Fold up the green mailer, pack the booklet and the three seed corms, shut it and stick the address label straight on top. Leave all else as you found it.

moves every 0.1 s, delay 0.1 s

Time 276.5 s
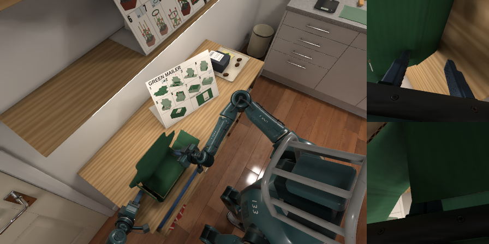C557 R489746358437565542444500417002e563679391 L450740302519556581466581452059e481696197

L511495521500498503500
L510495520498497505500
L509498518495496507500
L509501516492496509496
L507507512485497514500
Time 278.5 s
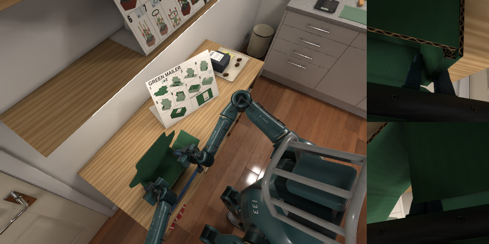C557 R489746358436565542445500417002e563679391 L456746314450578538442502419018e471682222

hold
hold
hold
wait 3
L498506497496499500500
L499503496496498500500
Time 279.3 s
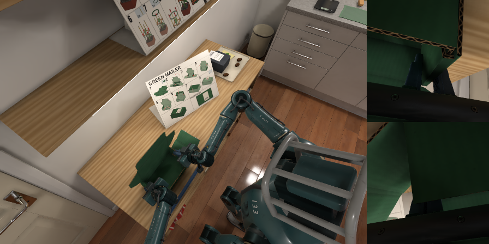C557 R489746358437565542445500417002e563679391 L455746314450578538442503419017e472682222

L499500497
L499499498
L499499499
L499499499
L499500499499500501495
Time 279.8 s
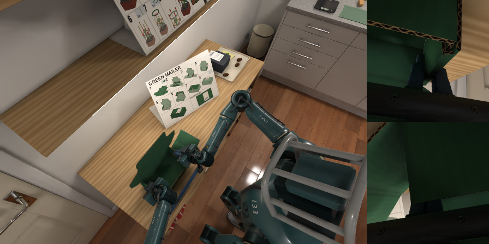C557 R488746358436565542445499417002e563679391 L456746313450579535443501418013e471681223

hold
hold
hold
hold
hold
L500505501
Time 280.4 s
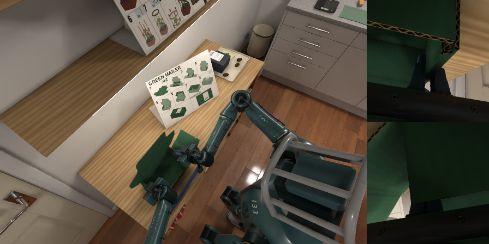C557 R488746358436565542445500417002e563679391 L455746312449579534444499417009e471681223

L500511501
L500516501e499505500
L500521501e499506501
L500524501
L500524501
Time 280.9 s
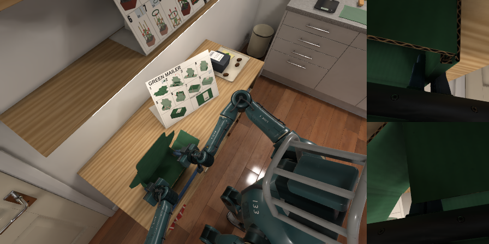C557 R488746358436565542445500417002e563679391 L455748313447577535445499417010e471682224

L501523501
L501522501
L501519500500502497503
hold
L501517500
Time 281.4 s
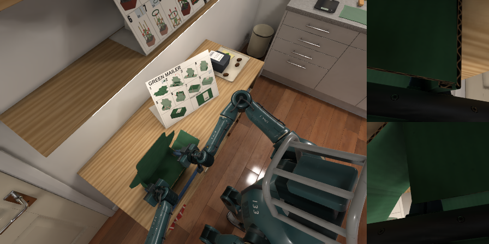C557 R488746358436565542445500417002e563679391 L455751313448578535444500417013e471684224

hold
L499513500
hold
hold
R500509500498500497514 L499510500500501501487
R503507498 L499507500
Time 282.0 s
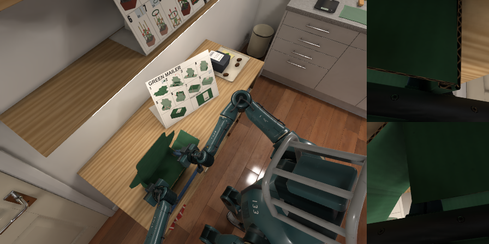C557 R488746358436565542445500417002e563679391 L456751313450580535443500417013e471684224

R516493490 L500506501501501501500
R529476483496499496524
R528460491487498491500e530471516
R519456509478497485524e549472525
R510455522470496481500e555496529
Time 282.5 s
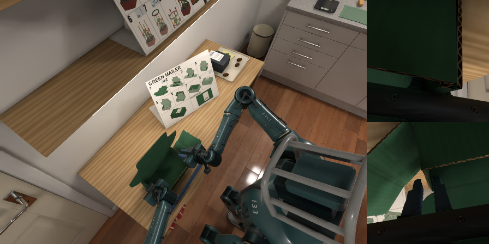C557 R497737354440571537445497416022e568673394 L456751313451580535443500418009e471684224

R508457528467496481512e547514524
R510467532468496484500
R514481534473496490500
R520501538481498497500
R525518541488500503497
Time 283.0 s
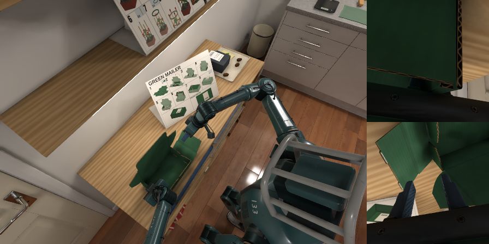C557 R503718368463592489447469421043e592676405 L456751313451580535443500418009e471684224

R525530539492501506500
R521536534494501506500
R507545521497500504500e521517501
R493549506498500503512e502514500
R484531490493501506500e496513500
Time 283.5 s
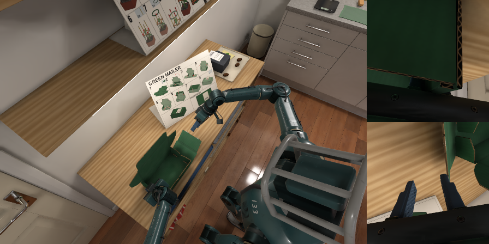C557 R514733385456586475450453427040e612687408 L456751313451580535443500418009e471684224

R482507481487501511514 Le500503502
R481495477485502514500
R480496476485503515500
R480501474486503513500
R479503473489503512500
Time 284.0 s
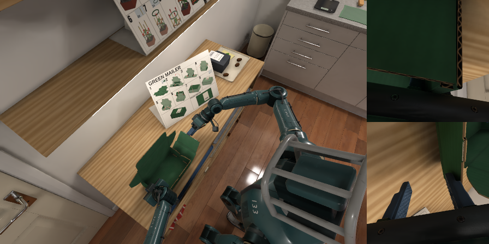C557 R505739377440570461459431441056e612693408 L456751313450580534443500418009e471683224

R479501475492503509500
R481500477494502506503
R482498479497502504500
R483496480500502502504
R483494482503503501500
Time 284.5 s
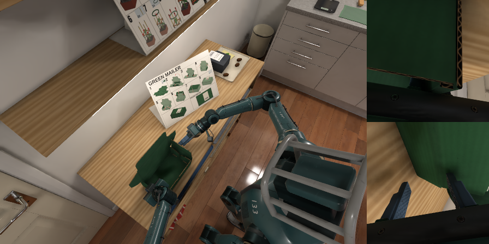C557 R495740364429554455467418453059e606699407 L456751313451580534443500418009e471683224

R485494483505503500500
R486497484508503498500
R488501486511503495495
R490507490520504490500
R494512495530505485491e456480488
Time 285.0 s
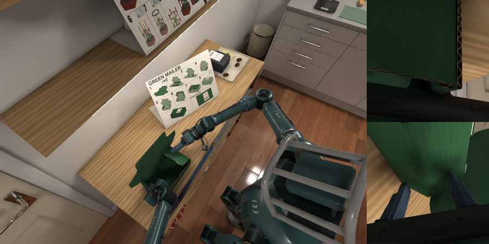C557 R488737356428560465463424446056e595694406 L456751313450580534443500418009e471683224

R496515499536505482500e447475482
R497516500537504483494e443475474
R498520502535503485500e448481471
R498521502531502488495
R500520503523501495500
